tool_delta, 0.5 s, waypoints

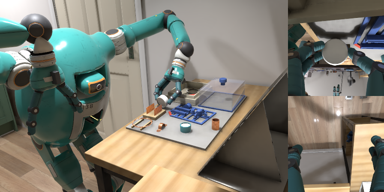R -262 276 617, 0 100 0, 57 0 82, 126, tips 0 -75 146, 12 74 147, -12 74 147. L 57 389 977, -45 77 -44, 70 0 -72, 42, tips 0 29 145, 12 -29 147, -12 -31 146. Base. Camera 437, -3 35 94, 100 8 0

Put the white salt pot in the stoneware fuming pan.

R500500500 L503500504500474500485t500485496i500514497m500512498 B500500500
